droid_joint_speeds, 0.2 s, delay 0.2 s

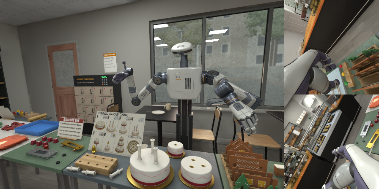R joints -16 44 81 136 82 -83 100, 348 -467 543, 81 57 -12, 53 -80 -28, 96, tips 15 -12 123, 21 106 124, 4 106 125, -13 107 122, -28 104 102. L joints 56 39 -47 98 20 -103 33, 618 324 286, -10 44 -89, -98 -21 1, 29, tips 15 -24 125, 24 -68 125, 7 -69 125, -10 -40 66, -21 -39 60. Torso joints 787. Base. Camera 1403 73 588, -93 -32 -16, -32 95 -4

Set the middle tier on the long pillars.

[0.00, 0.00, 0.00, 0.00, 0.00, 0.00, 0.00, 0.00, 0.000, 0.000, 0.000, 0.000, 0.000, 0.000, 0.000, 0.000, 0.000, 0.000, 0.000, 0.000, 0.000, 0.000, 0.000, -0.03, -0.17, 0.34, -0.13, 0.22, -0.05, 0.37, 0.70, 0.000, 0.000, 0.000, 0.000, 0.000, 0.000, 0.000, 0.000, 0.000, 0.000, 0.000, 0.000, 0.000, 0.000, 0.000, 0.000, 0.000, 0.000, 0.00]
